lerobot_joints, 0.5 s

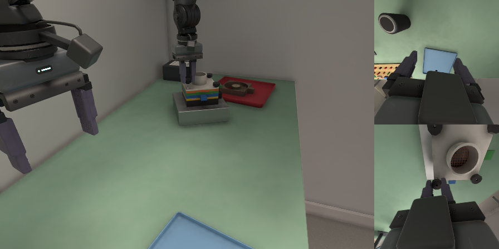R joints 94 30 -129 111 -53 -9 -154, 389 -169 171, 0 0 -100, -63 -78 0, 24. L joints -62 87 44 138 -80 -14 135, 251 390 269, 0 0 -100, 0 -100 0, 94. Torso joints 746. Base. Camera -56 527 453, 47 -73 -50, -84 -54 -2
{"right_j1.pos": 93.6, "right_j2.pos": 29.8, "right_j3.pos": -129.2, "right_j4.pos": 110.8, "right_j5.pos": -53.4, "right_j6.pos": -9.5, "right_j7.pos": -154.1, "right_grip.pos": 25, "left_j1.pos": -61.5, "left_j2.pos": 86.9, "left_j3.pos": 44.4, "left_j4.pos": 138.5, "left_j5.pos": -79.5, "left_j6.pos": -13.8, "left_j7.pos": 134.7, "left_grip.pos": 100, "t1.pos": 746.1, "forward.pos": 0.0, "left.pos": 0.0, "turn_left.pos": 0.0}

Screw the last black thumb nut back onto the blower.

{"right_j1.pos": 91.9, "right_j2.pos": 29.3, "right_j3.pos": -129.7, "right_j4.pos": 109.3, "right_j5.pos": -52.2, "right_j6.pos": -10.4, "right_j7.pos": -155.0, "right_grip.pos": 0, "left_j1.pos": -61.5, "left_j2.pos": 86.9, "left_j3.pos": 44.3, "left_j4.pos": 138.5, "left_j5.pos": -79.5, "left_j6.pos": -13.8, "left_j7.pos": 134.7, "left_grip.pos": 100, "t1.pos": 746.2, "forward.pos": 0.0, "left.pos": -0.1, "turn_left.pos": 0.0}
